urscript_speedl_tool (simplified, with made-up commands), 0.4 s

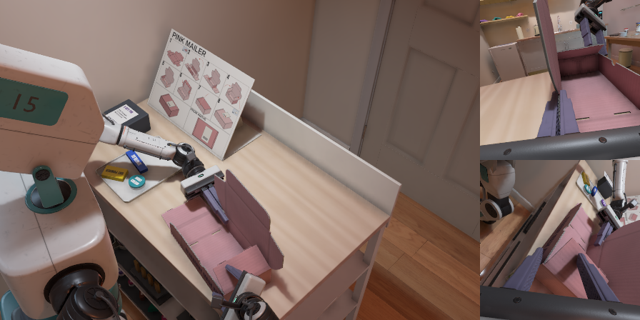R -40 1186 730, -34 60 73, 44 -58 69, 66. L -38 1221 968, 54 21 -81, -83 2 -55, 3. Base. Camera 1274, 0 71 70, 100 0 0

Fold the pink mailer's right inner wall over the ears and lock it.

right: speedl(in_tool([-0.018, -0.026, 0.030, 0.46, -0.51, -0.05]), a=5)
right: rq_move(123)
left: speedl(in_tool([0.000, 0.000, 0.000, 0.00, 0.00, 0.00]), a=5)
left: rq_move(255)
set_base([0.000, 0.000, 0.000])
